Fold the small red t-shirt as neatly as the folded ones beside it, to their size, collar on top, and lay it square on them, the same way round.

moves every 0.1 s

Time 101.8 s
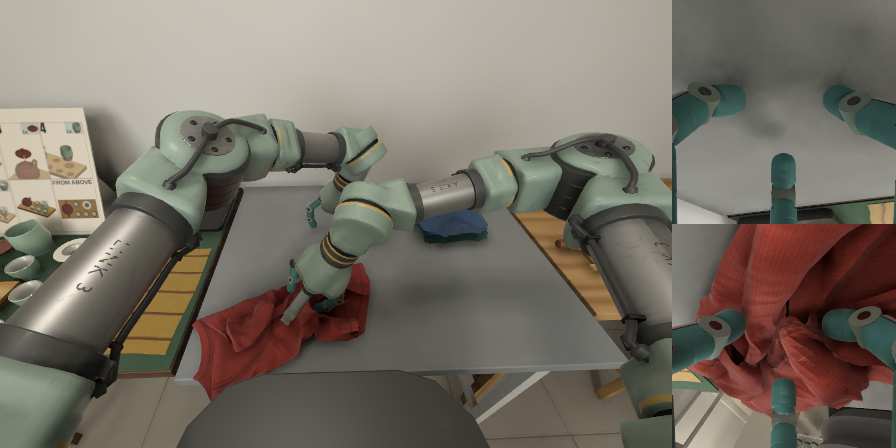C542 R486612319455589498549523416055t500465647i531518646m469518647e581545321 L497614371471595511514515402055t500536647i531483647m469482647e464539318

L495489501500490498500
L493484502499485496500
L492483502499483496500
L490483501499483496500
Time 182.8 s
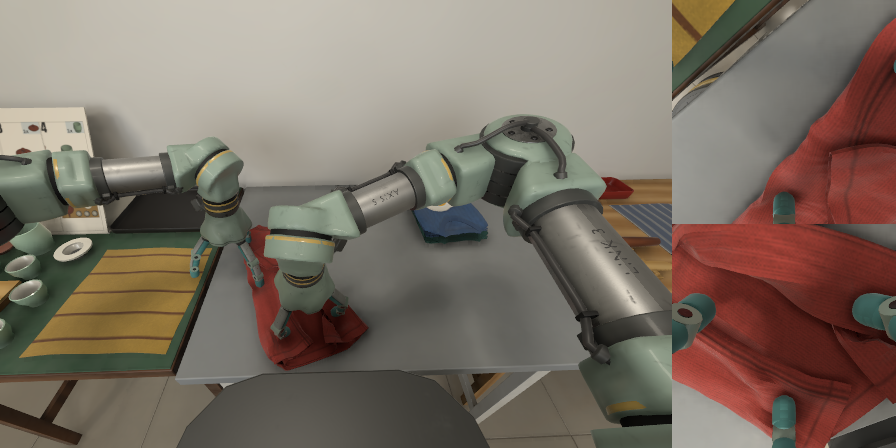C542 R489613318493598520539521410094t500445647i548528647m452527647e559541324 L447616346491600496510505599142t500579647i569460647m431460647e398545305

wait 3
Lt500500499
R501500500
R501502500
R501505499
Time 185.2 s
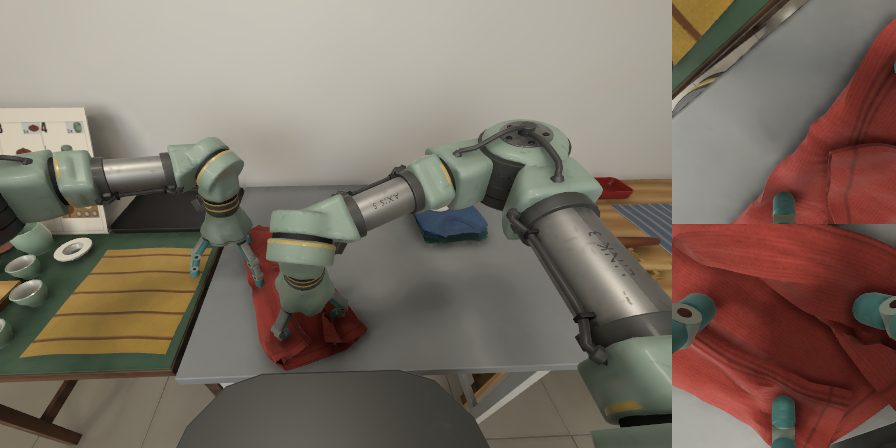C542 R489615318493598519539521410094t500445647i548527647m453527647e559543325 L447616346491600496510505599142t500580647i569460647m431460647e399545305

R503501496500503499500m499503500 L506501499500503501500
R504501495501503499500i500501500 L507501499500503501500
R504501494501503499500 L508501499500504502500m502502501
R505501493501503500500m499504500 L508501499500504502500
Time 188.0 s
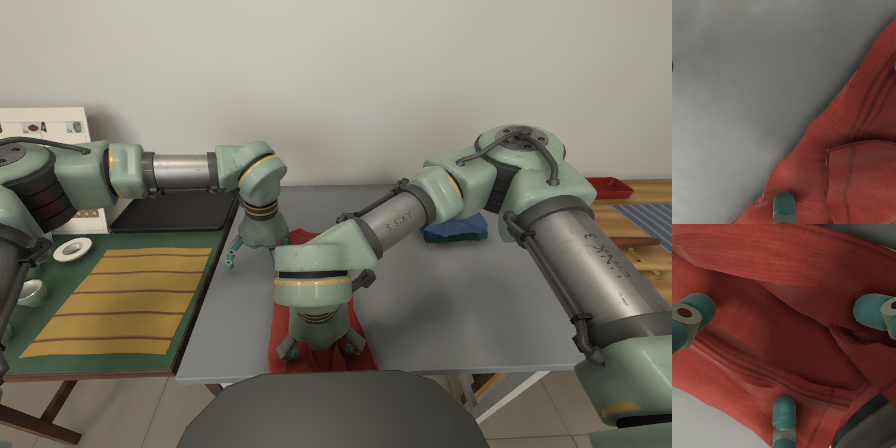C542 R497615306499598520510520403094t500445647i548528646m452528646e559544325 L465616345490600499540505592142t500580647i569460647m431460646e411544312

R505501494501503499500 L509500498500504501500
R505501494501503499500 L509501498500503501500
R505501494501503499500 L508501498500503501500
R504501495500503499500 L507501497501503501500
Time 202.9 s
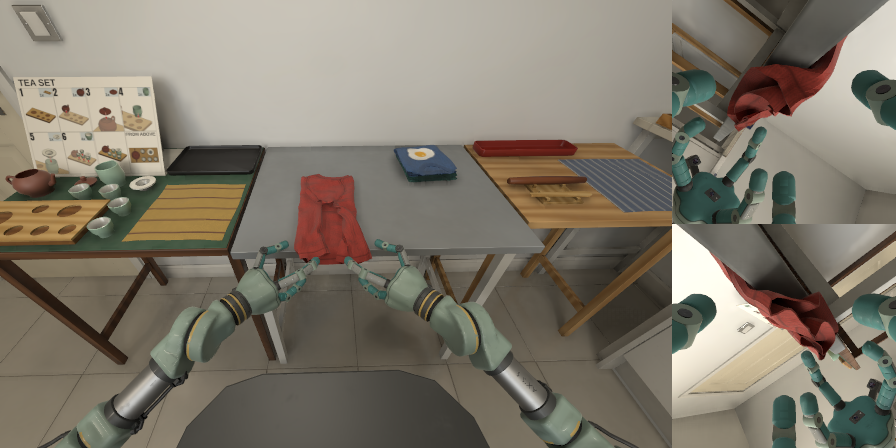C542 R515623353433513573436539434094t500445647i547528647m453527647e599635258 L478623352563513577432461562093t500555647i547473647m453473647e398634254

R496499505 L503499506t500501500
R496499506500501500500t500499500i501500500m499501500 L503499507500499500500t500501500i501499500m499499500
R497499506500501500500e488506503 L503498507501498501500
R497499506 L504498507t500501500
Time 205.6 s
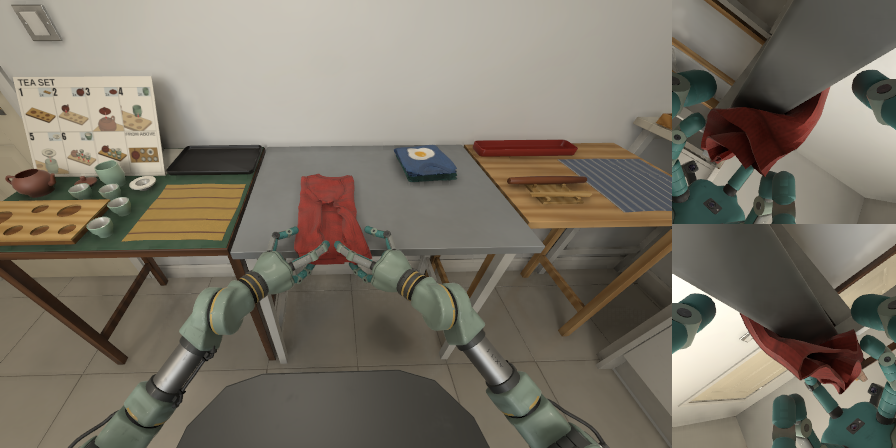C542 R510623364435513575435540436089t500447647i545526647m455526647e588638266 L483623363561513578431460560089t500553647i545474647m455474647e411638261

R500497498t500504500i496498500m504498500 L500498497t500496500i496502500m504503500
R500497497t500504500i498499500m503498500 L500498497t500496500i497502500m502502500
Rt500505499i493496499m507496499 L500498497t500495499i493504499m507504499
R500498497t500502500i497498500m502498500 L500498497t500498500i498501500m503501500
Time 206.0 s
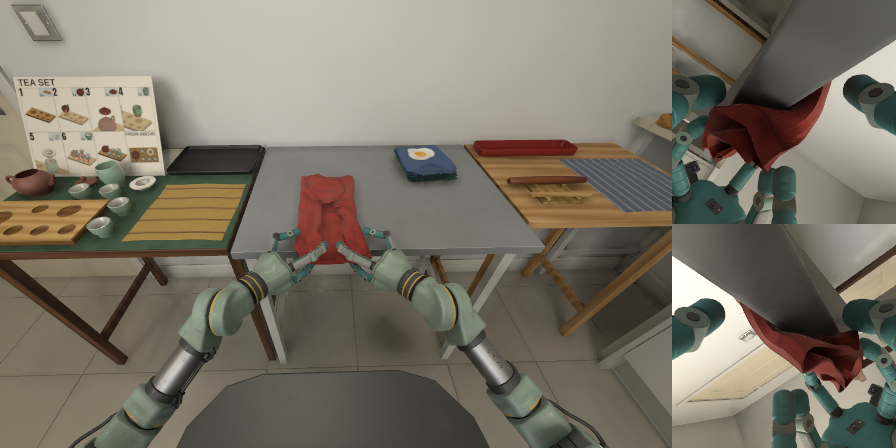C542 R510622363435513575435541436078t500452646i540524646m460523646e588638266 L483622362561513578431460560078t500548646i540477646m459477646e411639261

R500498497t500505500i496497500m504497500 L500498497t500496500i495503500m505503500
Rt500505500i497498500m503498500 L500497497t500486498i484509497m516509497
R500498497 Lt500495500i497502500m503502500
R500498498t500505499i493496499m507496499 L500498498t500494499i493504499m507504499
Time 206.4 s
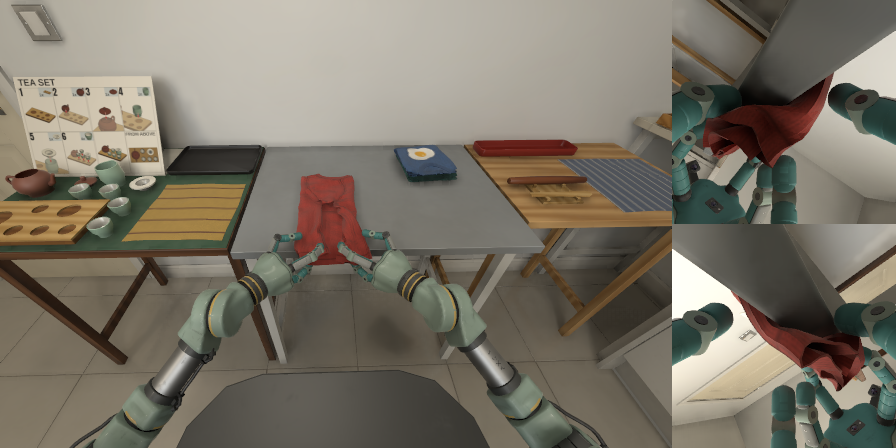C542 R510622363435513575435541436070t500457646i537521646m463521646e588638265 L483622362561513578431460560060t500540646i533480646m468482645e411639260

Rt500501500i499500500m501500500 Lt500504501i505498501m494496501
Li505498501
Rt500501500i499499500m502499500 Lt500500501i502500501m497498501
R500498499t500506499i493496499m507496499 L500498499i501501501
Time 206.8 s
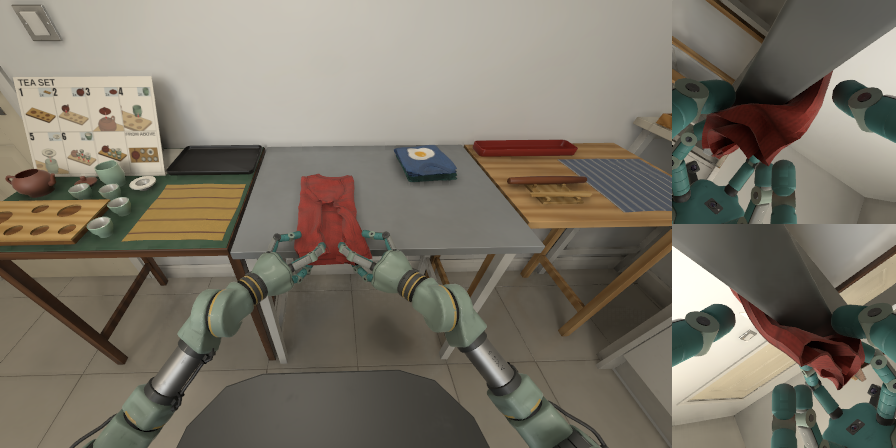C542 R510622363435513575435541436066t500458646i535521646m465520646e588638265 L483622362560513578431460560067t500541646i536479647m464479646e411639260

Rt500511498i487492497m513492497 Li498501500
Rt500502500i498499500m502499500 L500498498m501501500
Rt500497501i503501501m495503501
R500497499t500497501i502500501m494503502 Lt500497500i499501500m503502500
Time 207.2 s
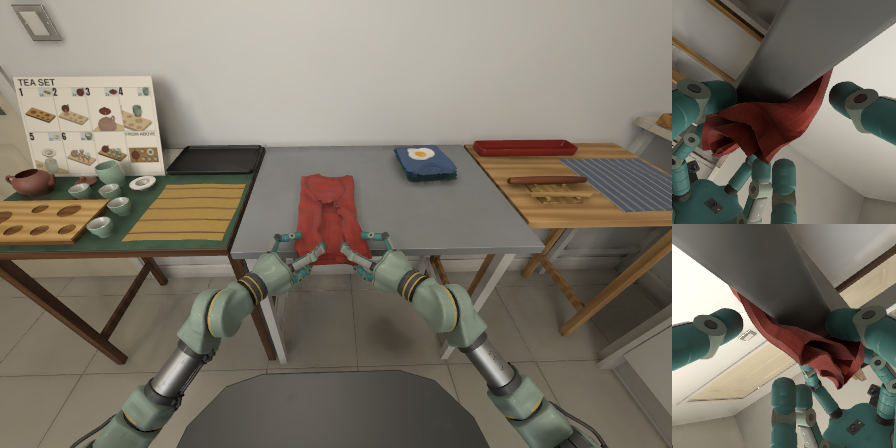C542 R510622362435513575435541436059t500462646i533520646m469518646e588638265 L483622361561513578431460560065t500540647i535479647m465480646e411639260

Rt500500501 Lt500495499i494504499m506504499
Ri500499501 L500498499t500492498i490506498m509505498
Lt500492498i489507497m510506497
R500498499t500503500i497498500m503499500 Lt500499501i501500500m500500501
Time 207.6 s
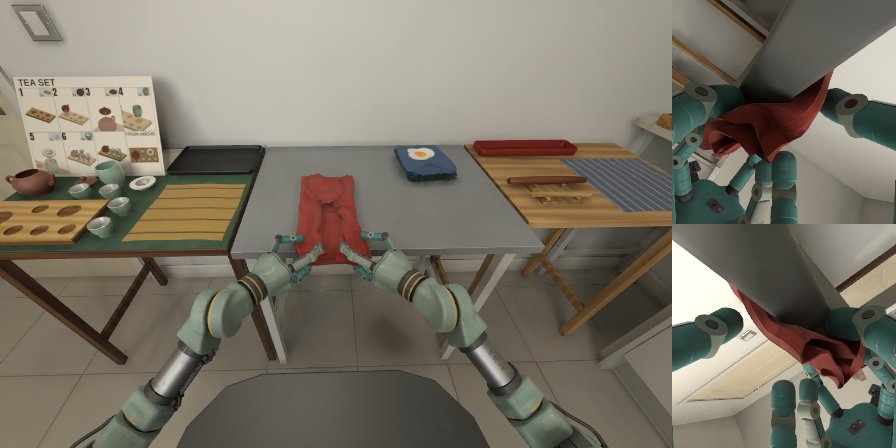C542 R510622362435513575435540436059t500463647i533519647m467519647e588638265 L483622361561514578431460560049t500532645i531481646m474485644e411639260

R500498498t500505499i495496499m506497499 L500497499t500498500i494504499m503501500
Rt500510497i487492496m513493496 Lt500494499i488507497m507504499
Rt500514496i481488494m518490494 Li487508497
Rt500497501i498498500m497502501 Lt500497500i490506498m505503499
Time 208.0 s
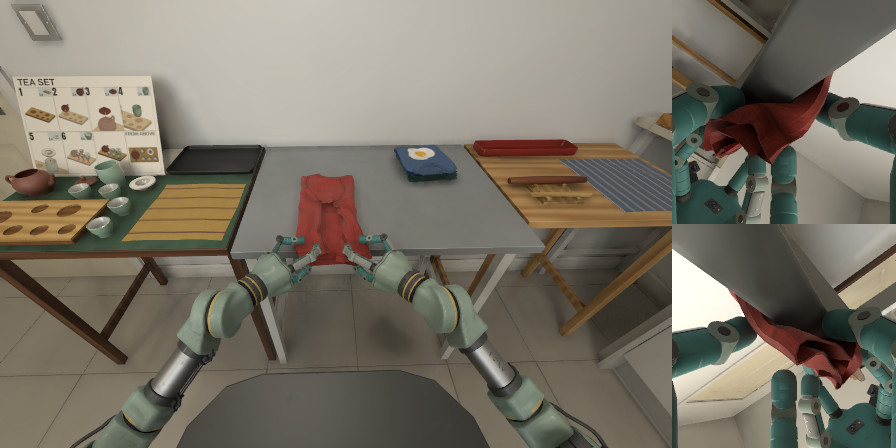C542 R512618362435514575434540436039t500475644i530518647m481511643e589633264 L484618361561514578431460561041t500527644i530482646m480488644e412634260

Rt500497502i497498499m497502502 L500496498t500497500i487508497m504503499
R500495499t500494503i497498500m491505504 Lt500499500i489507497m501501500
R499497499i494497499 L501496498t500500501i490506498m499500501
Rt500501500i495497499m501499500 Lt500497500i486508496m502501500
R499497498t500509497i486492496m511493496 Lm503501499
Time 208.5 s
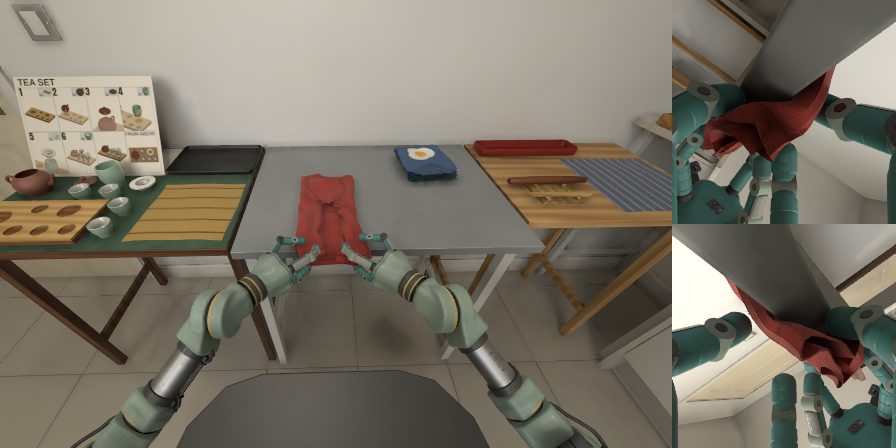C542 R510622362435514575435541436051t500469647i533519647m473516647e588638265 L483622361560514578431460560040t500526645i532482647m481489644e411639260

Rt500516495i478487492m520489492 L500496499
Rt500517493i474485489m521488490 Li487507497m500500501
Rt500510497i476487491m513493495 Lt500501501i489506498m498499502
Rt500488504i493498499m485508506 Lt500502501i490506498m497498502
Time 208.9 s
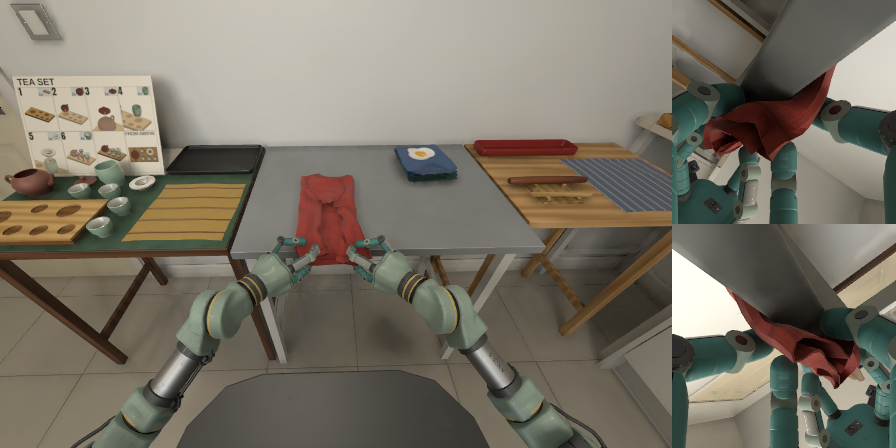C542 R512618361435514575435540436022t500486641i531516647m494504638e589633264 L484617361561514578431460561037t500523645i532482648m482490645e412634260

Rt500485506i493498499 Lt500503501i490506498m497498501
Rt500490505i489495499m485509507 Lt500501500i488507497m499500500
R500497499i484493497 L501497499t500497499i484509495m504502498
Rt500501500i482492496 Lt500494498i480511494m507505497
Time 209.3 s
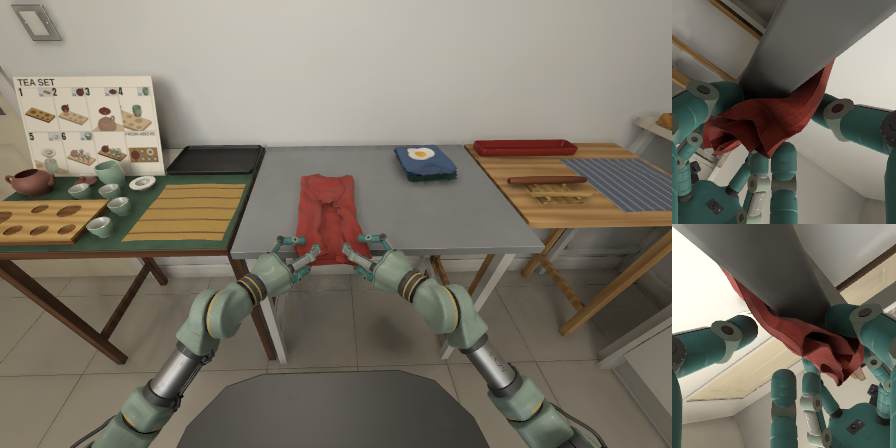C542 R510621361435514575435541436046t500473647i533518649m477514646e588638265 L482622361560514578431460560040t500525646i533482648m481489645e411639260

Ri480491495 Lt500493498i479512493m508505497
Ri479490494 Li480511493m505503498
Ri478490493 Lt500499500i482509495m501500500
Rt500502500i488494496m503498499 L500495499t500496499i477512492m504502498
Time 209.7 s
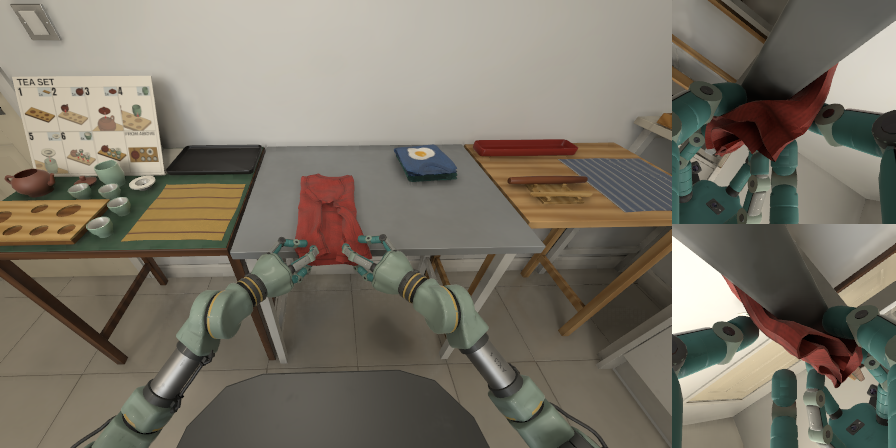C542 R512617361435514575435540436044t500474646i532518649m477514647e589633264 L484617361561514578431460561029t500518644i531483648m488493642e412634260

Rt500509497i481490493m512493495 L500495498
R499495498t500517493i472484487m521488489
Rt500520491i465481482m524486486 Lt500499500i478512493m501501501
Rt500513494i467482484m515491491 Lt500502501i481510494m498499502
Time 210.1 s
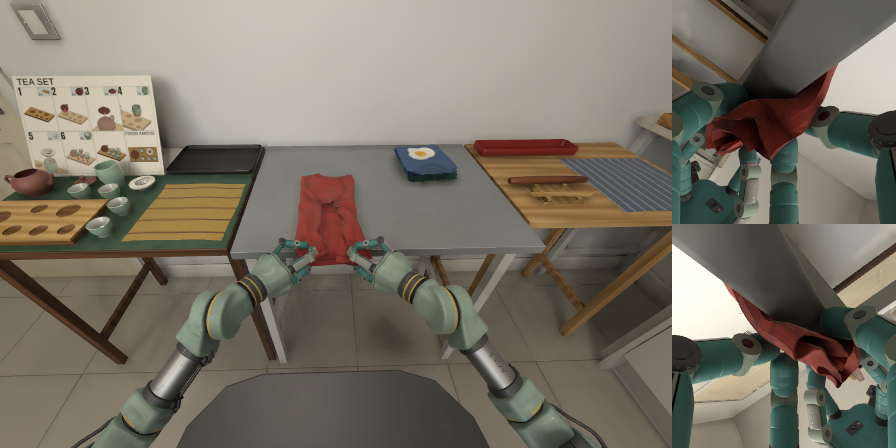C542 R512618361435515575435540436016t500491640i530516648m497503637e589633263 L484617360561514578431460561024t500515643i531483649m491495641e412634259

Rt500503500i471485487m504498500 Lt500503502i483509495m496498503
Rt500485507i489496498m482509510 Lt500504502i484508496m496497503
Rt500490506i491497497m488505508 L500495499t500499500i479511493m501500500
Rt500496503i485493495m495502504 L500495499t500494497i473514490m507504496
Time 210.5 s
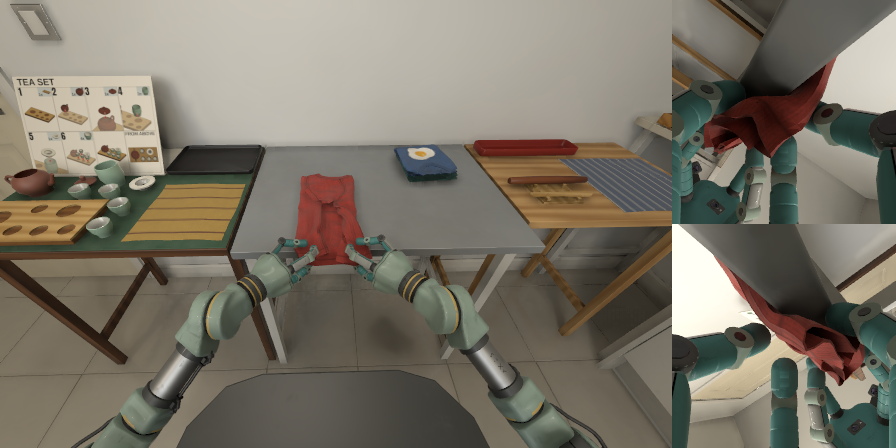C542 R510621361435514575435541436034t500481645i535519649m486508644e588638264 L483622360560514578431460560029t500517645i532483649m488493644e411639259

Rt500510497i474487490m511493495 Lt500488494i465518484m514508491
R500498499t500519490i462480481m522487485 Lt500483490i457523475m520512485
Rt500521487i455476474m525485480 Lt500487493i458523476m515509489
Rt500514491i459478477m517490487 Lt500492496i461521478m509507494
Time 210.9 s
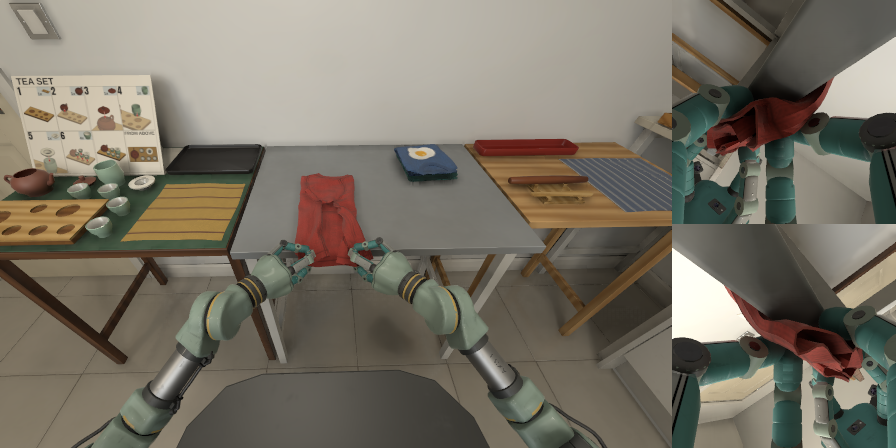C542 R512618361435515575435540436013t500493640i529516648m501504637e589633263 L484618360561515578432461562011t500507640i527485649m500496637e412634259

Rt500508496i466482482m509492494 Lt500495498i465519481m505506497
Rt500502500i474486488m501495500 Lt500496499i467518483m503506498
Rt500508496i465481481m508490494 Lt500490495i460522476m509509492
Rt500512493i461479478m511489490 L500490500i459522475m510510491
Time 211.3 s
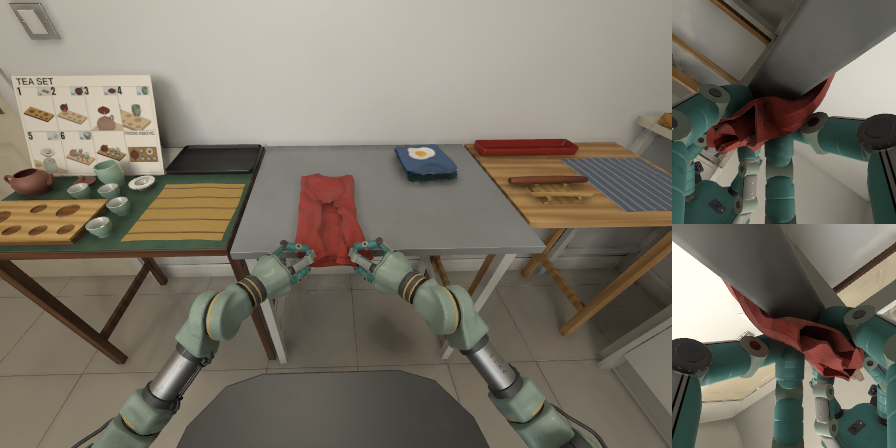C542 R512617360435515575435540436015t500493641i531516649m502503639e589633263 L484618360561516578432461562012t500507641i528485649m501496638e412634259

R500492499t500515490i457477473m515487486 L500490500t500486491i455524470m514512487
Rt500516490i456476472m514487486 L500489500t500486491i455525469m514513487
Ri456476472 L500488500
R500490499t500511493i456476471m501492498
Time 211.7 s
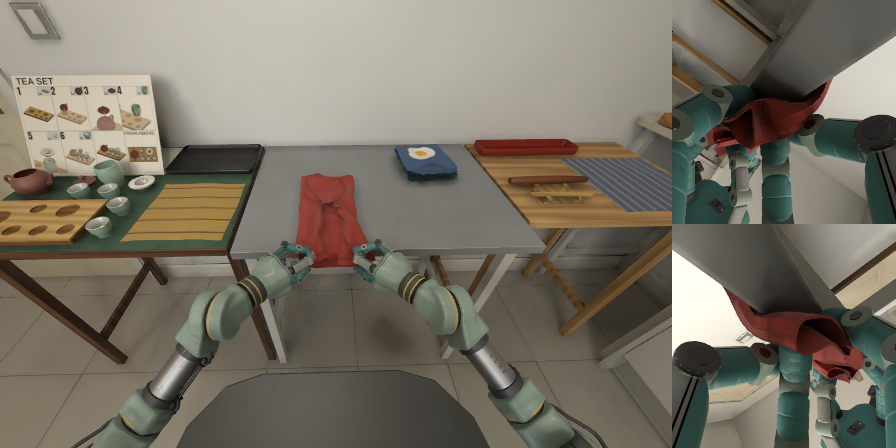C542 R512618360435515575435540435018t500500638i529515649m517498627e589633263 L484618359561516578432461562011t500505640i527486649m504495637e412634259

Ri456476471m498494502 L500487501503500499500t500487492
R500489499t500509494i456476471 Li454524468
Rt500510494i455475470m499493500 Lm503511495
Rt500511494i454475470m500493499 Lt500490494i454525468m499507500
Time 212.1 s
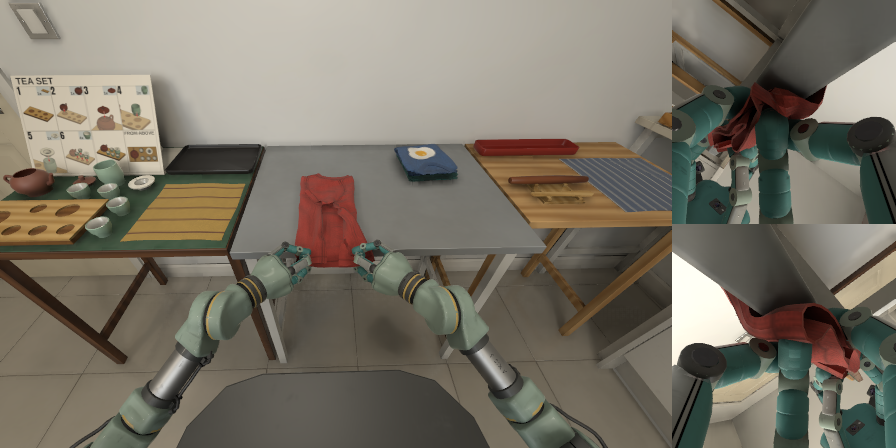C542 R510620358435516574435540435019t500502638i529515649m517497629e588635261 L483620357561517578432461562013t500500638i526486649m515502628e411636256

Rt500512493i453475469m501492498 Lm498506501
Rt500512493i452474469m502492498 Li454525467m499507500
R500488500t500512493i451473467m502492498 Lt500489493i453526466m500507499
Rt500513492m502492497 Lt500489493i452526466m501508499
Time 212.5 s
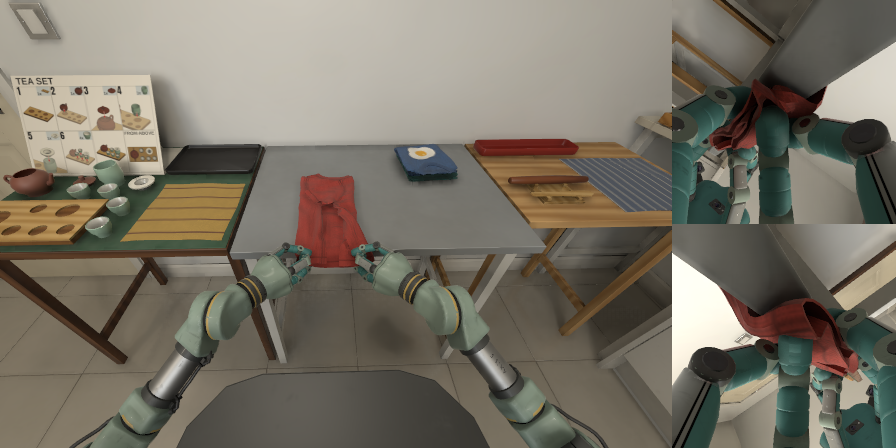C542 R512618360435516575435540435022t500505639i527514650m521495629e589633263 L484619359561517577432461562015t500498638i525487650m517502629e412634259

Rt500513492i450473466m502492497 Lt500488493i451526465m501508498
Rt500513491i450473465m503491496 Lt500488493i451527465m501508499
Rt500513491 Lt500488493i450527464m501508499
Rt500514490i450472463 Lt500488492i450527463m501508498
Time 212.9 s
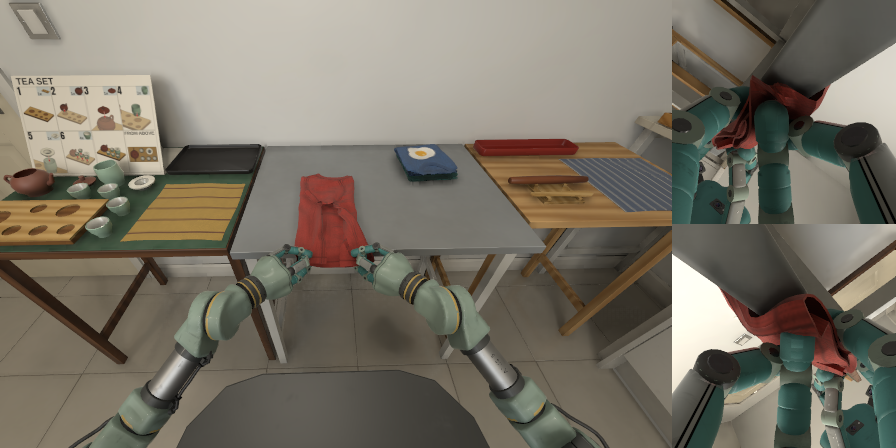C542 R512618360435517575435539435024t500507640i526514651m523495629e590633263 L484619359561518577432462563018t500495639i524488651m520504629e412634259

Rm502491495 Lt500487492i449528462m502509497
Ri450472463 Lt500487491i449528461
Lt500487491
Rt500513490i449472462m500491497 Lt500487490i449528460m501509496
